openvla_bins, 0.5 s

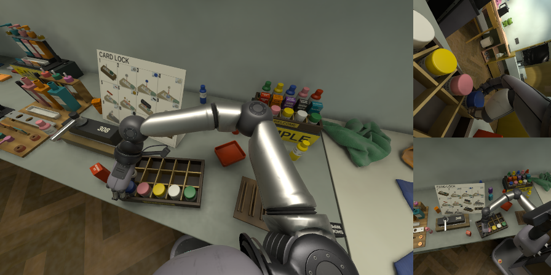R -241 152 431, -28 54 80, -27 75 -60, 28, tips 13 17 105, 20 59 105, 6 58 105, -8 37 47. Base. Head -13 52. Camera 492, 0 -62 -78

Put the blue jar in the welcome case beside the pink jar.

128 128 128 128 128 128 47 127 111 132 129 136 130 128 136 131 128 128 128 128 128 128 128 128
